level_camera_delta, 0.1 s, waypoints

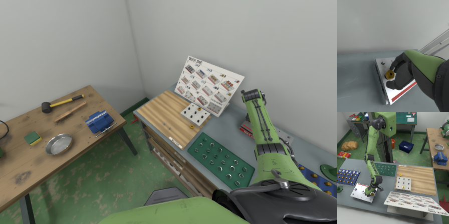R 527 573 417, 3 100 -2, 100 -3 -9, 35, tips 15 22 125, 24 72 125, 6 72 125, -10 41 66. Base. Camera 648, 0 77 64, 100 0 0

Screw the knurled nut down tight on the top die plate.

R501501504499490499499t500500500i500500500m500500500r500500499 B500500500
